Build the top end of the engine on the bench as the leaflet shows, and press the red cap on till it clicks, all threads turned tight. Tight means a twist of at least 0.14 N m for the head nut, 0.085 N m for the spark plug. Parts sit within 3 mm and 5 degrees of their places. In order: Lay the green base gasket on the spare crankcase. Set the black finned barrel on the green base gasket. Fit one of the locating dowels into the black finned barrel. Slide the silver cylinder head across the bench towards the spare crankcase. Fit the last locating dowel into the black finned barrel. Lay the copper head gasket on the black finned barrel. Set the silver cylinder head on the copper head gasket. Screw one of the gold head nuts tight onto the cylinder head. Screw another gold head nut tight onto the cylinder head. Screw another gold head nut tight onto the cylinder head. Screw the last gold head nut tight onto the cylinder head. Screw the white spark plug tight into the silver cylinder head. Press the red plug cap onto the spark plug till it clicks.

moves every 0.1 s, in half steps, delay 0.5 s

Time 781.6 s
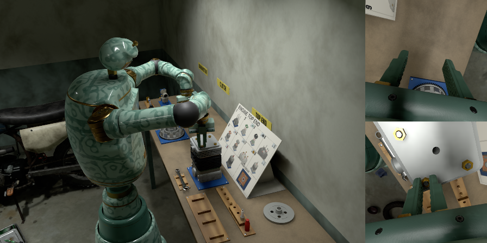C527 R510699574500600501600500495012e495625505 L498699645506598481404501474056e452645713

R499500496498616502500
R499500496498612500500
R499500496498588500500
R499500496500562500500
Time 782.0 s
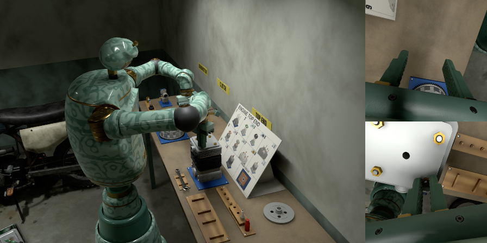C527 R510699574500600501560501420012e496628503 L498699645506598481404501473056e452645713

R499500496500534500500
hold
hold
R500500498500500500500
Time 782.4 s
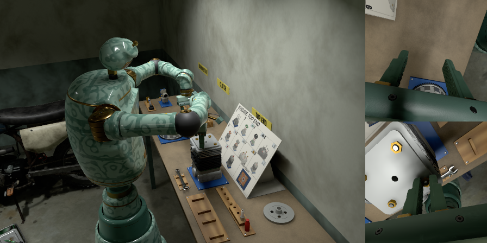C527 R510699574500600501470501405012e496634502 L498699645506598481404501473056e452645713

hold
hold
hold
hold
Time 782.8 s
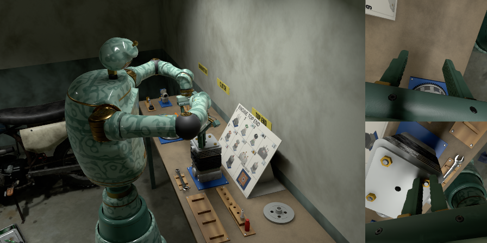C527 R510699574500600501451501413013e496635502 L498699645506598481404501473056e452645713

hold
hold
hold
R500500500500500500511
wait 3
R498498500
hold
hold
R500496498500500500504
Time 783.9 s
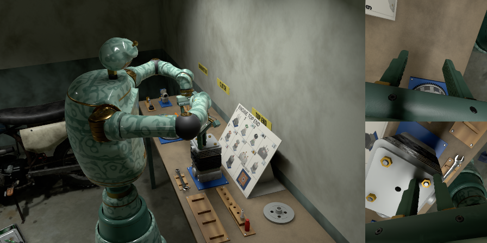C527 R510699574500600501451501413024e496635502 L498699645506598481404501474056e452645713

R504478487498496500500
R511462471498488500500
R527472440500472500500
R543490410500456500500
R550498394500448500500
R551500390500448500500
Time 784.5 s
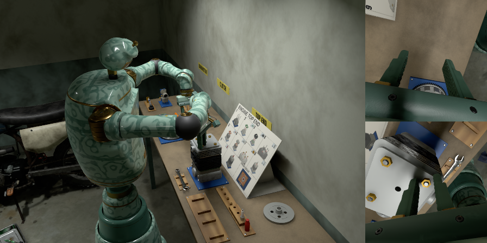C527 R510699574500600501451501413025e496635502 L498699645506598481404501474056e452645713

R554500391500448500500
R552500392500446498500
R552498392500446498500
R552500392500446498500
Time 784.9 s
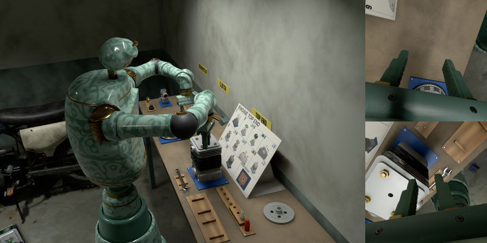C527 R516693562500600500470500405028e493629493 L498699645506598481404501473056e452645713

R554500391498446498500
R552506394498442498500
R545532407500428500500
R534562426500414500500
